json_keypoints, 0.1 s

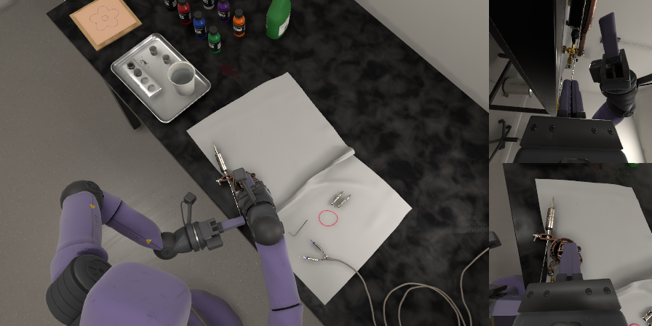R 436 181 58, 36 74 -57, 93 -22 31, 0. L 361 124 20, 92 -39 0, 1 4 100, 1. Camera 222 -39 1034, 23 25 -94, 75 -67 1
{"right": {"points": [392.3, 91.9, 125.6, 426.7, 182.9, 54.6, 445.2, 178.5, 60.8]}, "left": {"points": [250.4, 171.0, 19.2, 361.0, 124.6, 30.0, 360.8, 123.8, 9.5]}}

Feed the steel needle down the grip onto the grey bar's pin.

{"right": {"points": [392.3, 91.9, 125.6, 426.5, 182.9, 54.5, 445.3, 178.5, 60.8]}, "left": {"points": [253.7, 176.9, 18.3, 364.7, 131.4, 28.9, 364.5, 130.7, 8.7]}}
